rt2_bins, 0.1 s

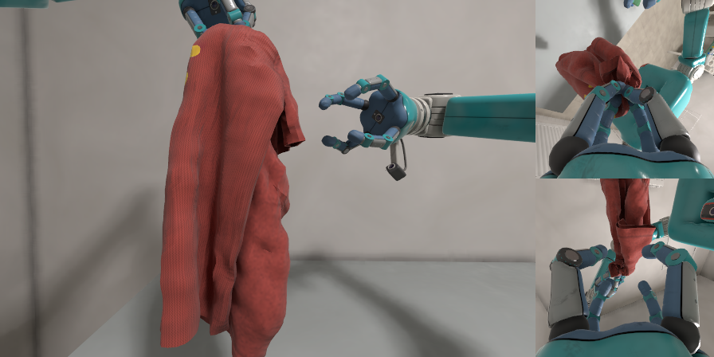R 515 -79 395, -47 88 -11, -66 -26 71, 60, tips 0 -37 123, 36 0 123, 0 36 123, -36 0 123. L 467 53 484, -36 -51 -78, 23 -86 46, 0, tips 0 2 122, 7 0 125, 0 -11 124, -9 0 125. Base. Head 3 2. Camera 168 4 325, 100 5 -4, 5 -100 0

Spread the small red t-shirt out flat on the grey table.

0 126 128 127 127 128 131 134 128 128 128 128 128 128 128 128 128 128 128 128 127 129 127 130 127 119 255 128 128 128 128 128 128 128 128 128 128 128 128 128 128 128 128 128
